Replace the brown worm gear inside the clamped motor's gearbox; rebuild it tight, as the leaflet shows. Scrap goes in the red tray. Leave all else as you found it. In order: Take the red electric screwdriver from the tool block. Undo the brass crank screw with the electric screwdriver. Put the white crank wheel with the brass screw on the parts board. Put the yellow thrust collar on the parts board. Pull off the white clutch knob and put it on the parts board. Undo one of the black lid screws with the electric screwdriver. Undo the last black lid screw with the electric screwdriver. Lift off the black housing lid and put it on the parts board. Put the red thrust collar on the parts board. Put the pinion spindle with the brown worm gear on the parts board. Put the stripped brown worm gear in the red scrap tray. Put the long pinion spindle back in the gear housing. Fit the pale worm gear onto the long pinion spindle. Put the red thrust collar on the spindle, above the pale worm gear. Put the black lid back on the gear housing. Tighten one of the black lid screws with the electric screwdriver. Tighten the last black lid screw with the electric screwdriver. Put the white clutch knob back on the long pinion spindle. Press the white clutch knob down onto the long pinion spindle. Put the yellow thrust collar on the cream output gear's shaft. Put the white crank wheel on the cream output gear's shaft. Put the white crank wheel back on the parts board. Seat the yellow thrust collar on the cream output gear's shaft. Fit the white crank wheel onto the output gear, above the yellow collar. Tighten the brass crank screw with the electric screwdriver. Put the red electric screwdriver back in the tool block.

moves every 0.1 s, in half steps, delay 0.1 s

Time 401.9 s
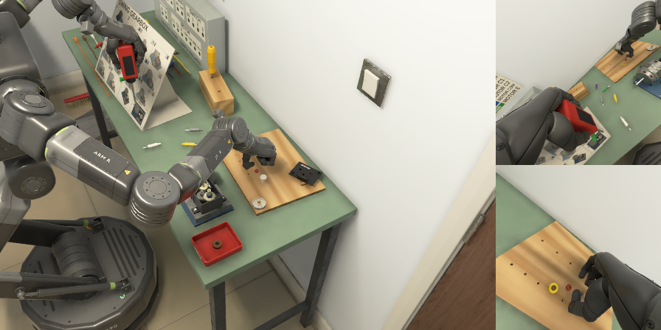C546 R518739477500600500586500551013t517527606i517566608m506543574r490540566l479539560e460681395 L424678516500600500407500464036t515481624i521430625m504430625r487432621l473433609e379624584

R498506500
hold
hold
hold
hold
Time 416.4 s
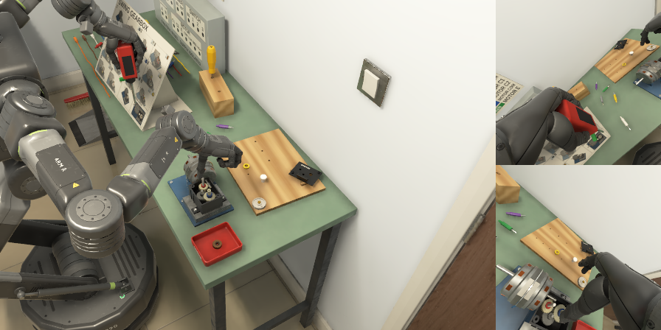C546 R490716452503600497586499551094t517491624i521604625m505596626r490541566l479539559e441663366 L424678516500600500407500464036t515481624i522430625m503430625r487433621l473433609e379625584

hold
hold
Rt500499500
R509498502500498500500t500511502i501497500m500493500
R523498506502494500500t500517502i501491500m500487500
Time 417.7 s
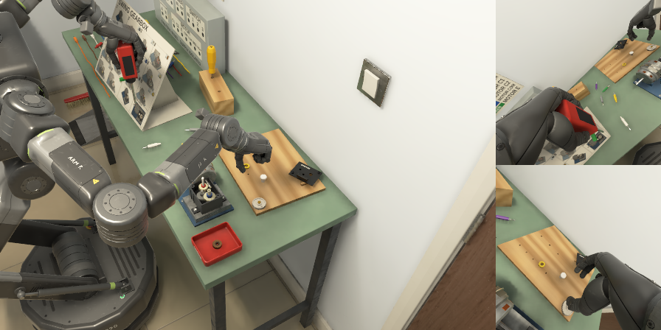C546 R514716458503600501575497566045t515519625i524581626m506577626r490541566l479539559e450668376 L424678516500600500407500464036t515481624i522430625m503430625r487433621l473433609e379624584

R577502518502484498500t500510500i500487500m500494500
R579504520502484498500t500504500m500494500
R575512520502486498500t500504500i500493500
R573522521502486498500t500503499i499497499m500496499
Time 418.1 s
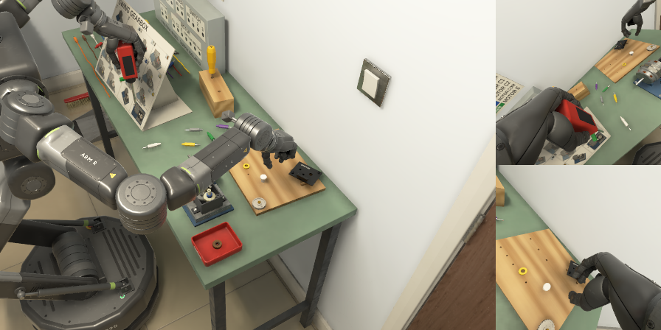C546 R530717461504600503567495574022t515529625i524566626m506565626r490541566l479539559e457673387 L424678516500600500407500464036t515481624i522430625m503430625r487433621l473433609e379624584

R565534522502490498500t501512497i499494498m500494497r500500498l500500498
R559544523502492498500t500502499i500498499m500498499r500499500l500499500
R547548522t500499500i500499500m500501500l500500501
R534546518500498498500
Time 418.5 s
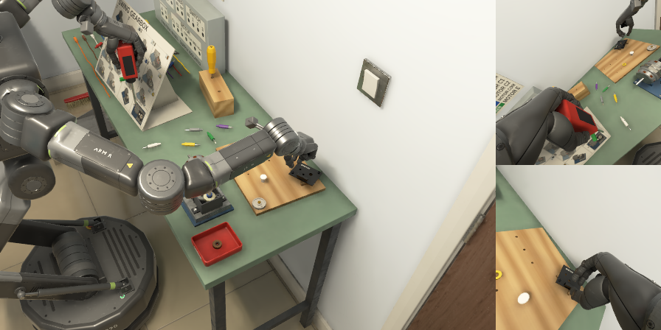C546 R544724466504600505561494579009t516536623i523561624m506559624r490540565l479539558e464677402 L424678516500600500407500464036t515481624i522430625m503430625r487433621l473433609e379624584

R523534512i500501501r500500501
R512520508t500499501 Lt502461487i498522493m502513495r501504499
R505508505
hold
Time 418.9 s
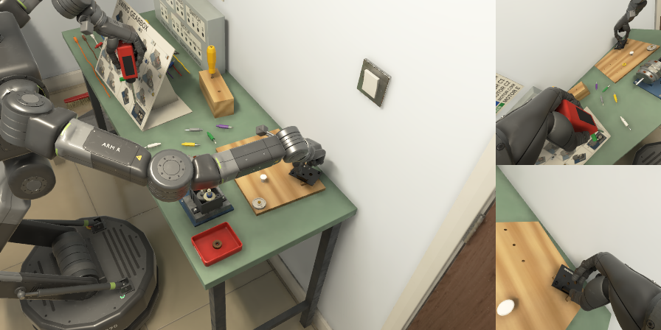C546 R550732469504600505560493580015t515532624i524562625m506562625r490540566l479539560e466680412 L424678516500600500407500464036t515481624i522430625m503430625r487433621l473433609e379624584

hold
hold
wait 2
R496496499
hold
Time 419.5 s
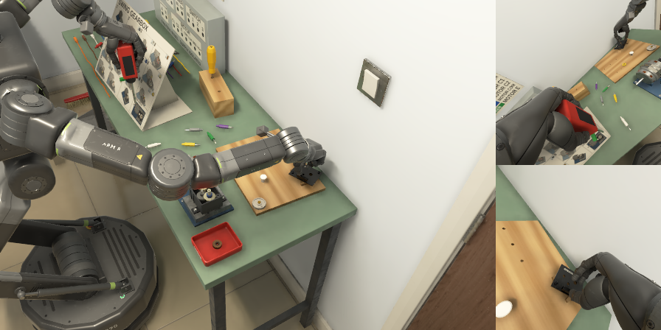C546 R550732469504600505560493580016t515532625i524562626m506562625r490540566l479539560e466680413 L424678516500600500407500464036t515481624i521430625m504430625r487432621l473433609e379624584

hold
hold
R498506500500496500500
R500518500500494500500
R500528498500494500500
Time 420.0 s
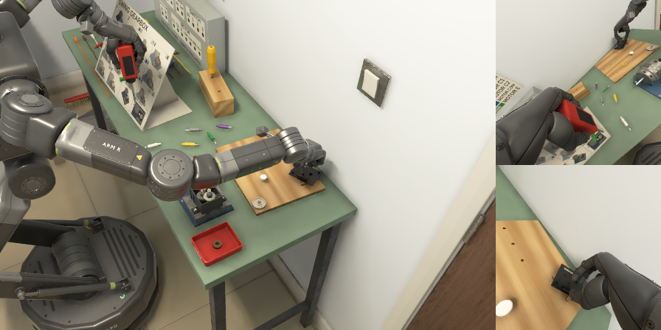C546 R550733469504600505560493580016t515532625i524562626m506562625r490540566l479539560e466680413 L424678516500600500407500464036t515481624i521430625m504430625r487432621l473433609e379624584

R500528498500496500500
R498522500
R498514500
hold
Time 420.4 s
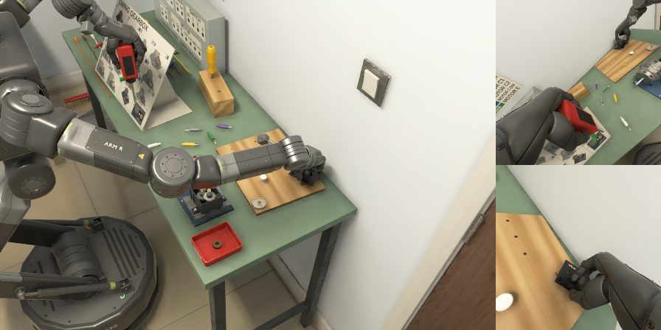C546 R551739469504600506557493582016t515532625i524562626m506562625r490540566l479539560e466683416 L424678516500600500407500464036t515481624i521430625m504430625r487432621l473433609e379624584

hold
hold
Rt500504500i500497500m500498501
Rt500506500i500494500m500496501
Rt500506500m500496500
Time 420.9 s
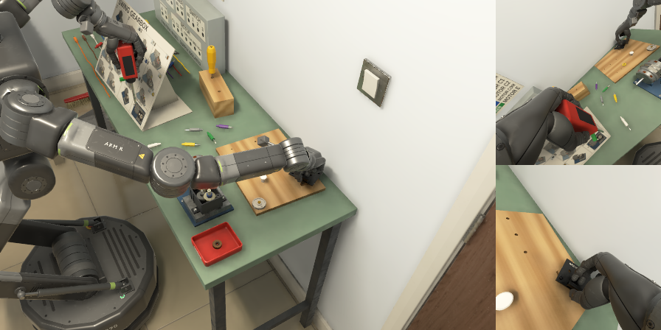C546 R551740469504600505557493582013t515533625i524561626m506561625r490540566l479539560e466683417 L424678516500600500407500464036t515481624i521430625m504430625r487432621l473433609e379624584

Rt500506500i500494500m500494500
Rt500505500i500494500m500494500
Rt500500499i500499500
Rt500505498i499497498m500499498r500500499l500500499
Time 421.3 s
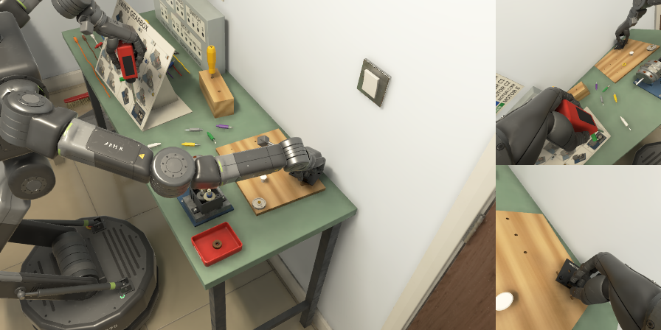C546 R551739469504600506557493582004t515537626i524556627m506556626r490540566l479539560e466683417 L424678516500600500407500464036t515481624i521430625m504430625r487432621l473433609e379624584

Rt501511496i499496497m500498497r500500497l500500498
Rt501513496l501500497
Rt501511497m500497499r500500497
Ri499495499m500496498r500500497l501501497
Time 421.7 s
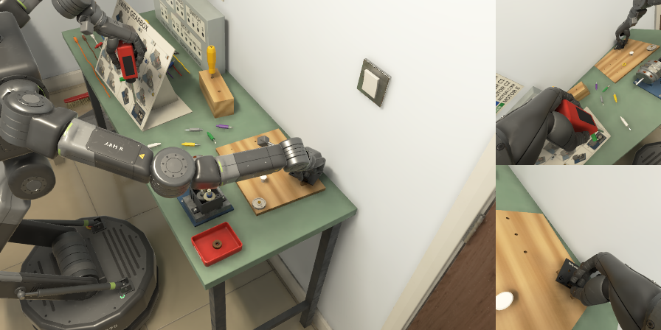C546 R551740468504600505557493582003t515538624i524556625m506557625r490540564l479539558e466683417 L424678516500600500407500464036t515481624i521430625m504430625r487432621l473433609e379624584

Rt501509497m500495498r500500497
Rr500500497l500500498
Rr500500497l500500498
hold
Rr500501497l500501498
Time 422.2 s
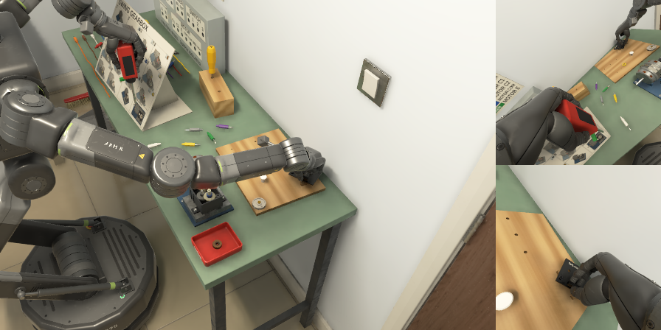C546 R551740469504600505557493582003t515538624i524555626m507557625r490540559l479540554e466683417 L424678516500600500407500464036t515481624i521430625m504430625r487432621l473433609e379624584

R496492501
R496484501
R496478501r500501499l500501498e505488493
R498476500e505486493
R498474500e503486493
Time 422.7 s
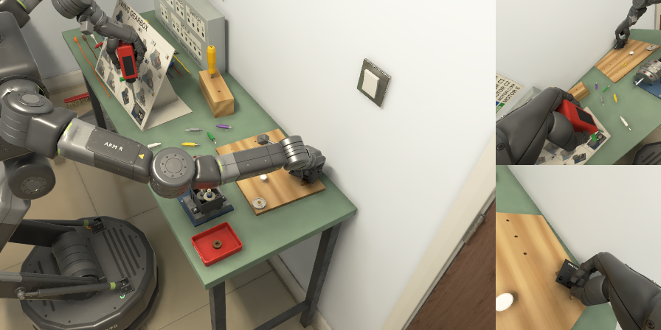C546 R551738469504600505557493582003t515538624i524556626m507557625r490541557l478541552e466682416 L424678516500600500407500464036t515481624i521430625m504430625r487432621l473433609e379624584

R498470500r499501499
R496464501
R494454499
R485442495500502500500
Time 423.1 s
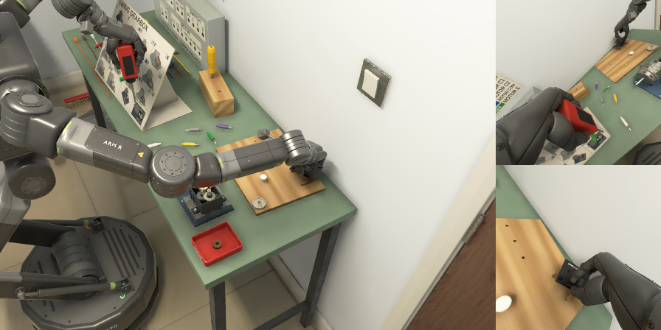C546 R551733469504600505557493582003t515538624i524556626m507557625r490542556l478542551e467679414 L424678516500600500407500464036t515481624i521430625m504430625r487432621l473433609e379624584

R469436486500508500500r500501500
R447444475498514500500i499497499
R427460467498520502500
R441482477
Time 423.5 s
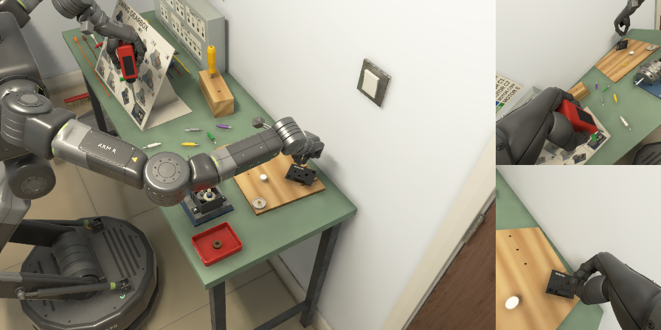C546 R546722466504600505561494579000t516544623i524553625m506553624r490542556l478542551e464676403 L424678516500600500407500464036t515481624i521430625m504430625r487432621l473433609e379624584

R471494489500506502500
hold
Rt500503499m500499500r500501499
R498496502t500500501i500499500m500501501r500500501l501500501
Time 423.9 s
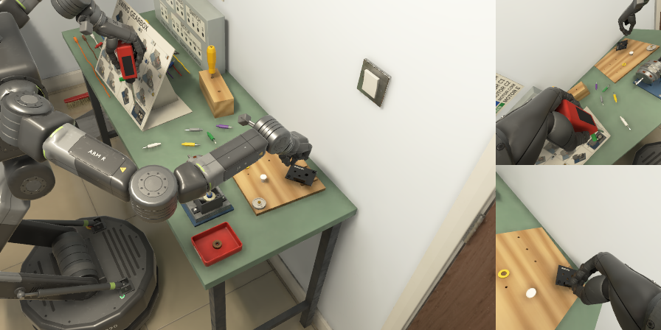C546 R538720463504600504566494575000t515544623i523553625m506553624r490543556l478542551e461674394 L424678516500600500407500464036t515481624i521430625m504430625r487432621l473433609e379625584

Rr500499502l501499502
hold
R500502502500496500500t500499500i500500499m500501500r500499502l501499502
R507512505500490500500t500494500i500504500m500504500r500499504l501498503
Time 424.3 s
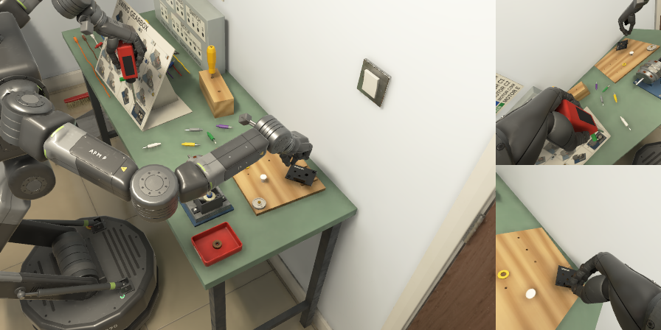C546 R539720463503600504566495575000t515543624i524553625m506554625r490542558l479541552e461674394 L424678516500600500407500464036t515481624i521430625m504430625r487432621l473433609e379624584

R516522509500482498500t500490500i501508500m500507500l501499506
R522528510500476498500t500490501i500508501m500507501l500499505
R525532512502472498500r500500502
R527534513502470498500r500500502l500500502
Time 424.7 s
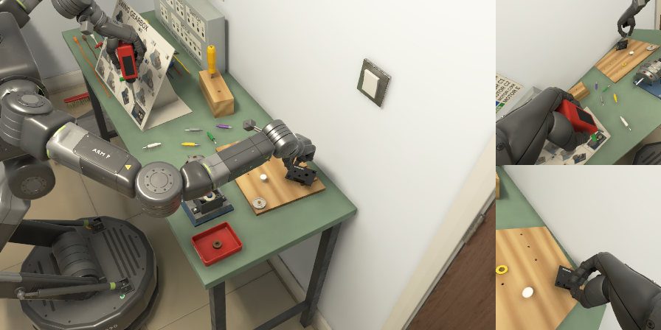C546 R542724464503600505557494582010t515535624i524559625m506560625r490541562l479539557e463677399 L424678516500600500407500464036t515481624i521430625m504430625r487432621l473433609e379624584

R525530512502474498500t500499500i500501500r500500502
R520522510500478498500r500500502
R511516506500484498500r500500502
R505508505500490500500
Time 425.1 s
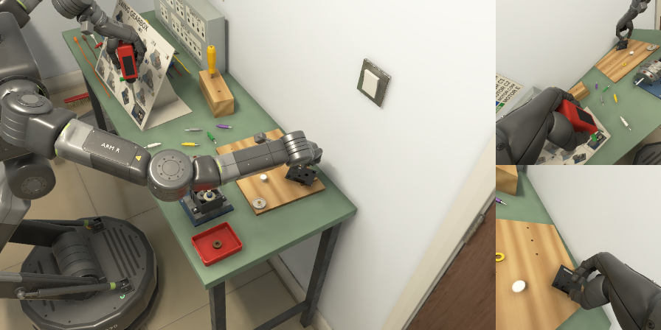C546 R547731466503600506542493591015t515532625i524562626m506562626r490541564l479539559e466679412 L424678516500600500407500464036t515481624i521430625m504430625r487432621l473433609e379624584

Rr500499501
hold
hold
R498504500500500498500
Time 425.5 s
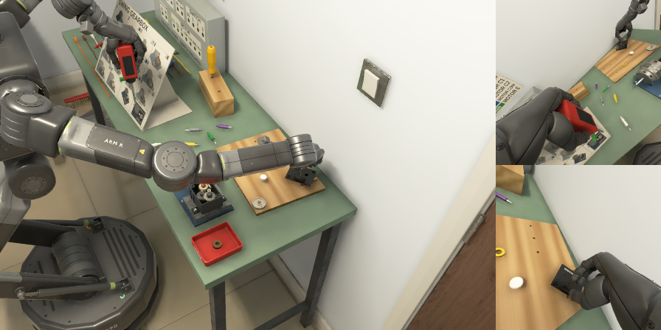C546 R548732467502600507538493592015t515532624i524562626m506562626r490540566l479539559e467679417 L424678516500600500407500464036t515481624i521430625m504430625r487432621l473433609e379624584

R498512500
R498520500
R498524500
R498524500
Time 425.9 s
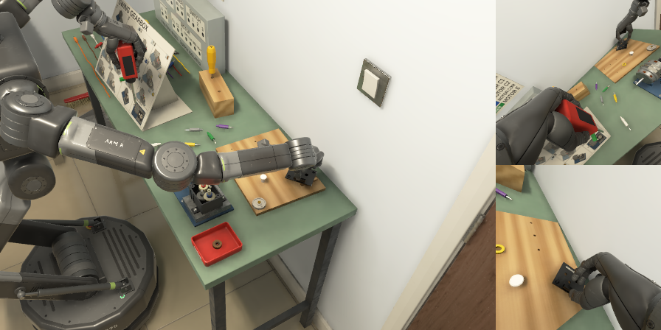C546 R548735467503600506537493592015t515532624i524562626m506562626r490540566l479539559e467680418 L424678516500600500407500464036t515481624i521430625m504430625r487432621l473433609e379624584

R498518500
R498510500
R498506500
hold
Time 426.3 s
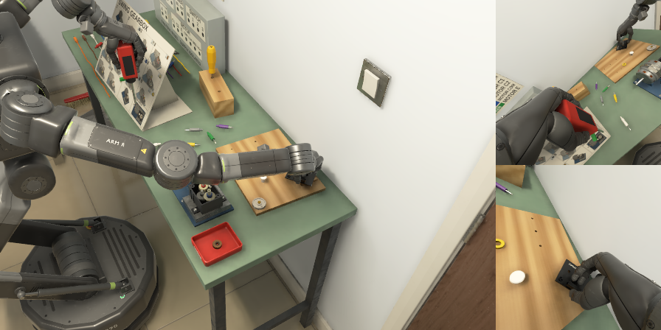C546 R549739467503600507537493592015t515532624i524562626m506562626r490540566l479539559e467681421 L424678516500600500407500464036t515481624i521430625m504430625r487432621l473433609e379624584

hold
R496496501
hold
R496498499
Rt500505500i500494500m500494500
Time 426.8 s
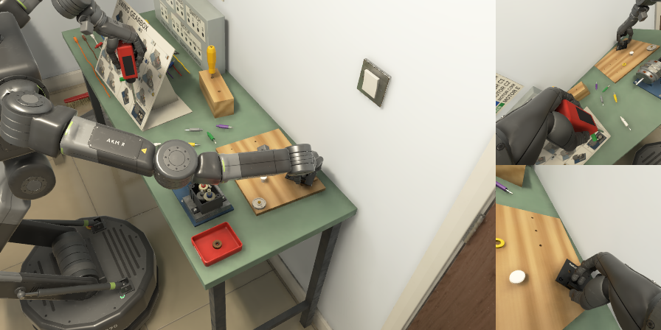C546 R549740467503600506537493592015t515532624i524562626m506562626r490540566l479539559e467681421 L424678516500600500407500464036t515481624i521430625m504430625r487432621l473433609e379624584

hold
Rt500505500i500494500m500494500
Rt500505500i500493500m500494500
Rt500501500m500494500
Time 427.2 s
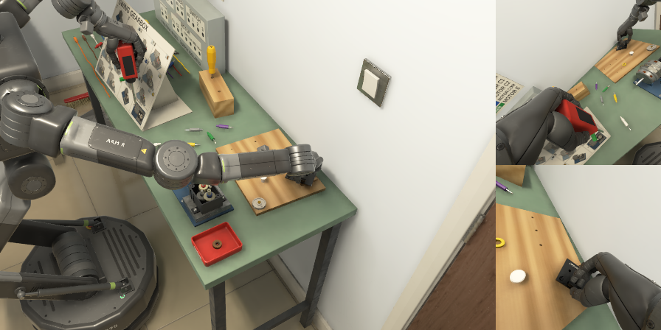C546 R548740467503600506537493592006t515536625i524556626m506556626r490540566l479539559e467681421 L424678516500600500407500464036t515481624i521430625m504430625r487432621l473433609e379624584

Rt500504499i499497499m500498499
Rt501509496i499497497m499498497r500501498l500500498
Rt501512496r500500497
Rt501512496i499495498m499495498l501500497
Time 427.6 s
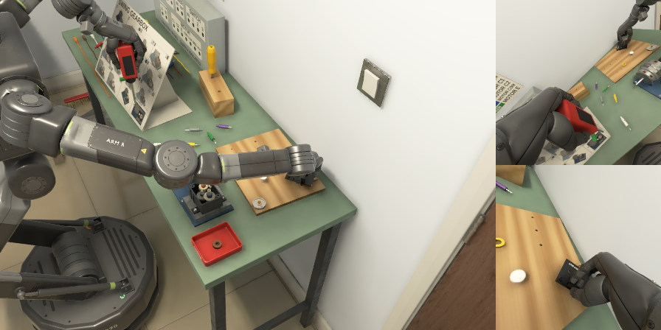C546 R548740467503600506537493592004t515536624i524555626m506555625r490540565l479539559e467681421 L424678516500600500407500464036t515481624i521430625m504430625r487432621l473433609e379624584

Rt501510497m500494498r500500497
Rr500500497l501501498
Rl500500498
Rr500500497l500500498
hold
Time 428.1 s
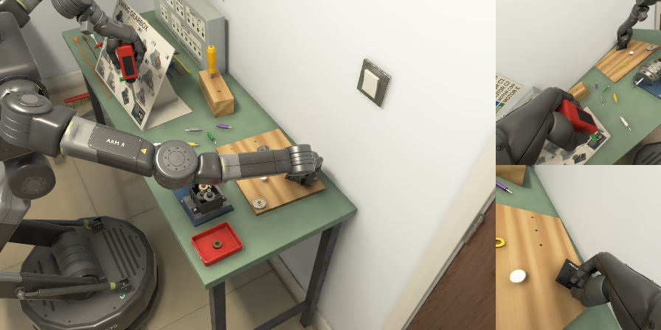C546 R548740467503600506537493592003t515537624i524554626m506555626r490540561l479540555e467681421 L424678516500600500407500464036t515481624i521430625m504430625r487432621l473433609e379624584

Rr500501497l500501498
hold
R496488501
R496480501r499501498l500501498
R498476500
R496474501
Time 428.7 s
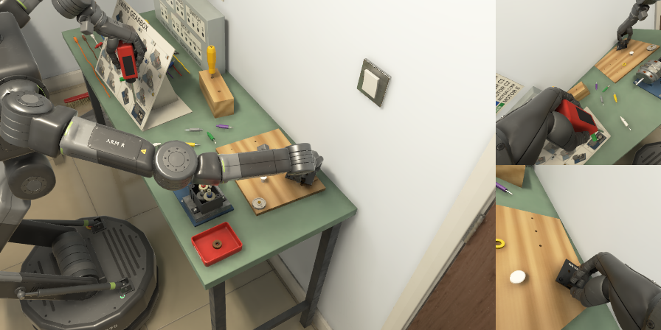C546 R548738467503600506538493592003t515537624i524554626m506555626r490541557l478541553e467681420 L424678516500600500407500464036t515481624i521430625m504430625r487432621l473433609e379624584

R496472503r500502499
R496468501
R496458499500502500500
R491446498 Lt503461487
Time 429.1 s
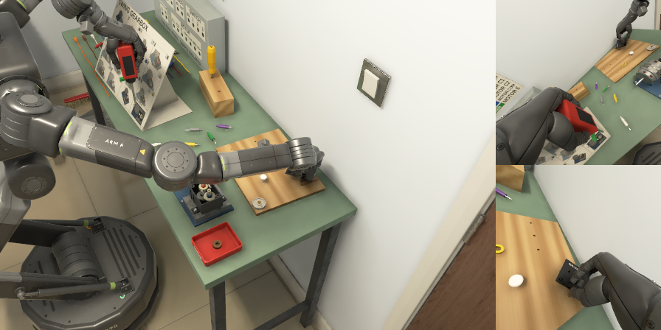C546 R548734467503600506537493592003t515537624i524554626m506555626r490543556l478541551e467680418 L424678516500600500407500464036t515481624i521430625m504430625r487432621l473433609e379624584

R476438492500508500500e488482435
R458440481498516500500
R436452471498526502500
R420468466498532502500
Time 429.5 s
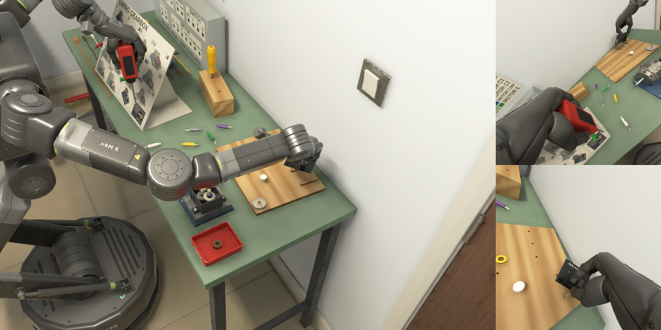C546 R545723465504600505543494590003t515537624i524554626m506555626r490543556l478541551e465676406 L424678516500600500407500464036t515480624i521430625m504429625r487432621l473433609e379624584

R412480464498534502500
R410484464498534502500 L498494502
R410484466499536504500 L498478502
R412484466501536504500 L498458502
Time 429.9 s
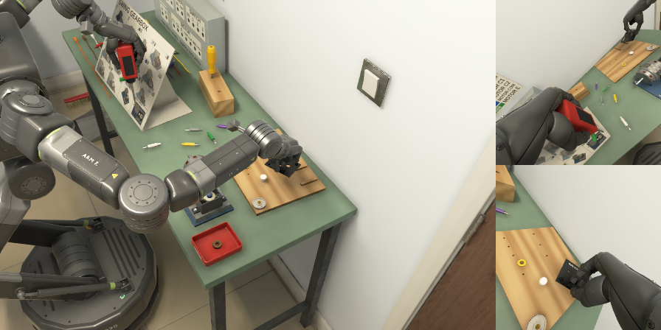C546 R529719457504600503562495578003t515537624i524554626m506555626r490543556l478541551e456673384 L424678516500600500407500464036t515480625i521430625m504429625r487432621l473433609e379625584

R410484466499534504500 L502434502
R407488462499534504500 L516422499500504500500
R407488462498532502500 L550430497500512500500
R405492461498528502500 L586450494500520500500
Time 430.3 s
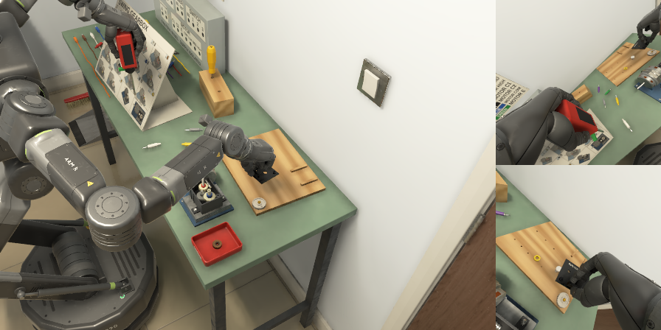C546 R512716450502600501579497562003t515537624i524554626m506555626r490543556l478541551e445666371 L426667516500600500406500465036t515480625i521430625m504429625r487432621l473433609e377620583

R406496465498520502500 L613474493500524500500
R408500466499514504500 L623488495500526498500e544522473
R418502473498508502500 L623498495500526498500e547524469
R428502477500504502500 L621498494500526498500e548526464
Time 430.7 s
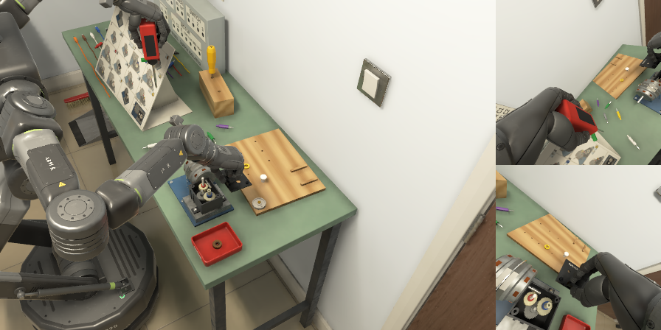C546 R494716442502600500587498549003t515537624i524554626m506555626r490543556l478541551e434657361 L446661515499600500402499479036t515480625i521430625m504429625r487432621l473433609e383623579

R440502483 L623500493500526498500e553528455
R452502485t502510497i499494498 L623498493500526498500e554530449
R470500491 L613498493500524498500e550524444
R480500494 L600498493500522498500e546524442
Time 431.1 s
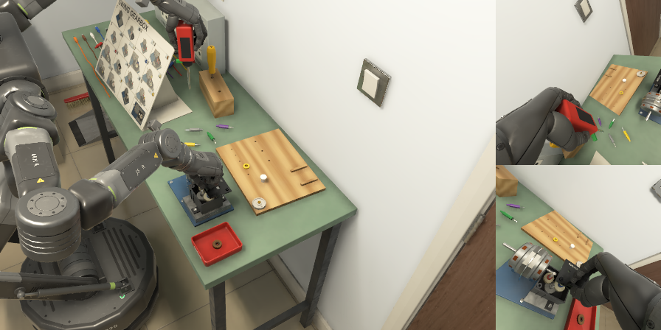C546 R482717438501600501588499547003t515537624i524554626m506555626r490543556l478541551e426650357 L470661514499600501400499497036t515480625i521430625m504429625r487432621l473433609e393628571

Re493504497 L582498495499518496500e537516446
R494496501 L564496496499514496500e528506452
R496496503 L542496498500510498500e517498462
L526494499500506498500e509492472
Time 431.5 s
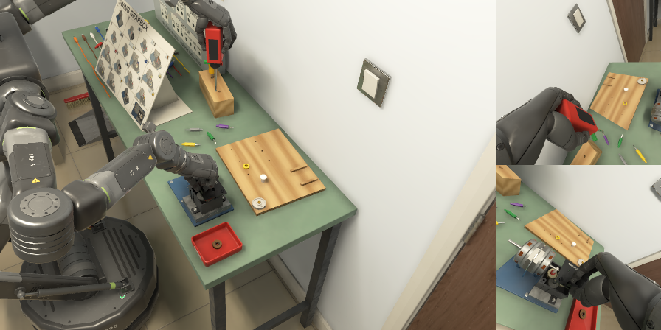C546 R480717437501600501588499547003t515537624i525554626m507555626r490543556l478541551e424650356 L488661512499600500400499510036t515480625i521430625m504429625r487432621l473433609e401632560

Le503492485
hold
hold
hold
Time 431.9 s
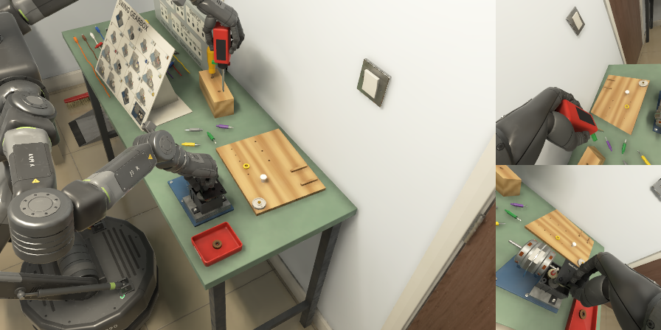C546 R479717437501600500588499547003t515537624i525554626m507555626r490543556l478541551e424649356 L491661512500600500401500513036t515480625i521430625m504429625r487432621l473433609e402630557

hold
L498496500
hold
R495498505500500498500
R492500510
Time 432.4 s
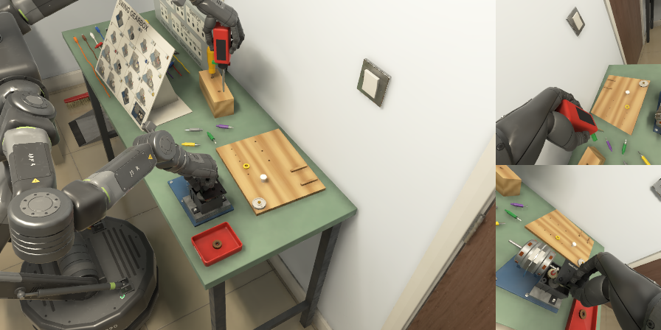C546 R479717437501600500588499547003t515537624i525554626m507555626r490543556l478541551e424649356 L492661512500600500401500512036t515480625i521430625m504429625r487432621l473433609e402630557

R486504515502498498500
R485506517502498498500
R485504517
R488502514500500498500
